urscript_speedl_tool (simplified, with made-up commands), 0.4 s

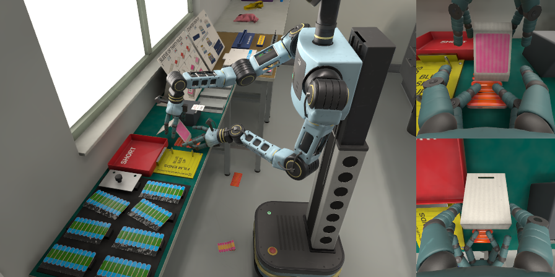R -173 796 1156, -13 99 4, 28 0 96, 74, tips 19 -47 133, 19 43 132, -19 66 131, -19 -66 131. L -101 846 1121, -91 30 28, 29 0 96, 112, tips 19 66 131, 19 -66 131, -19 -16 131, -19 20 131. Base. Camera 1675, -2 60 80, 100 3 0

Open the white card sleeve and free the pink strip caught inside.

right: speedl(in_tool([0.000, 0.000, 0.000, 0.00, 0.00, 0.00]), a=5)
right: rq_move(62)
right: set_thumb([0.000, -0.011, 0.000])
right: set_index([0.000, 0.012, -0.001])
right: set_middle([0.000, 0.000, 0.000])
right: set_ring([0.000, 0.000, 0.003])
left: speedl(in_tool([0.000, 0.000, 0.000, 0.00, 0.00, 0.00]), a=5)
left: rq_move(0)
left: set_thumb([0.000, 0.000, 0.000])
left: set_index([0.000, 0.000, 0.000])
left: set_middle([0.000, 0.000, 0.000])
left: set_ring([0.000, 0.000, 0.000])
set_base([0.000, 0.000, 0.000])
